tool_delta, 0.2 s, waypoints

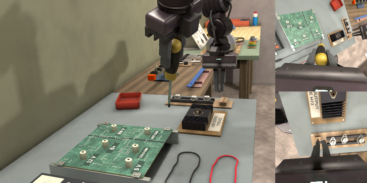R 263 325 1014, 0 100 0, -93 0 37, 8. L 61 123 614, -3 87 50, 72 -33 61, 30. Base. Camera 397, -2 30 95, 100 8 0

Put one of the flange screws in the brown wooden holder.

R467488510500500500498 L500500500500500500470 B500500500
